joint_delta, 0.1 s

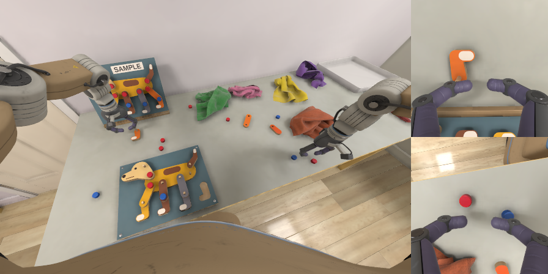R joints 102 56 -124 90 -64 5 26, 387 -450 31, 0 0 -100, -12 99 0, 33, tips 0 -25 130, 0 24 130. L joints 93 21 -128 39 -65 28 45, 517 378 39, 0 1 -100, -34 94 1, 20, tips 0 19 130, 0 -18 130. Torso joints 473. Base. Head 0 53. Camera 101 -4 553, 59 0 -81, 0 -100 0

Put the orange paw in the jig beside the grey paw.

R502498501505497498506501t500500501i500500500 L499504500499502501498501t500500500i500500500 B503485475 E501500
